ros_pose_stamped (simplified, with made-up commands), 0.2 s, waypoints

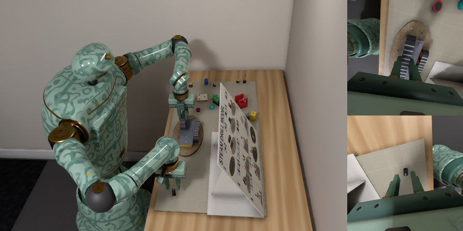R 468 -180 65, 0 -1 -100, -98 -18 0, 29. L 403 193 92, 0 1 -100, 98 17 0, 19. Base. Camera 835 -980 1152, -29 71 -64, 95 30 -10
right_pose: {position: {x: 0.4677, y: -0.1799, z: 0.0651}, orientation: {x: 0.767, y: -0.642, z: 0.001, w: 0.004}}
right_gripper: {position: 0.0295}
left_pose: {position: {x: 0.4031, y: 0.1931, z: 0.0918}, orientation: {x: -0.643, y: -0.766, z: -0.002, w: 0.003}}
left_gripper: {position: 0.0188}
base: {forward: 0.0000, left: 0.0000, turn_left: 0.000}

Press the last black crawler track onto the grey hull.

right_pose: {position: {x: 0.4674, y: -0.1799, z: 0.0653}, orientation: {x: 0.767, y: -0.642, z: 0.001, w: 0.003}}
right_gripper: {position: 0.0300}
left_pose: {position: {x: 0.3872, y: 0.1593, z: 0.0815}, orientation: {x: -0.639, y: -0.769, z: 0.002, w: 0.001}}
left_gripper: {position: 0.0000}
base: {forward: -0.0001, left: 0.0000, turn_left: 0.000}
